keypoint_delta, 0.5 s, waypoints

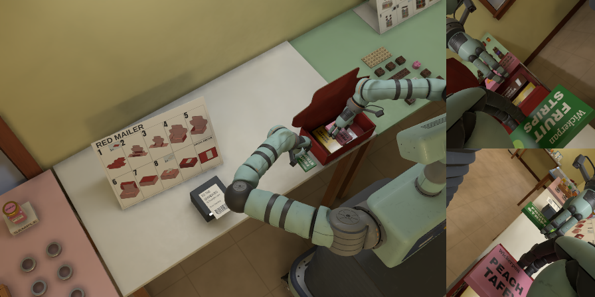R 410 1494 899, 0 100 0, -83 0 -55, 47, tips 13 9 105, 18 68 105, 3 68 105. L 258 1492 813, 0 100 0, -83 0 -55, 45, tips 12 -8 104, 18 -65 105, 3 -66 105. Base. Camera 2404, -1 87 49, 100 1 0

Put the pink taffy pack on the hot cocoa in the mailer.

R499500500488500491513500507t501517498i499489498m500494499 L499500500513500508488500491t502482498i500510499m499508498 B495388498
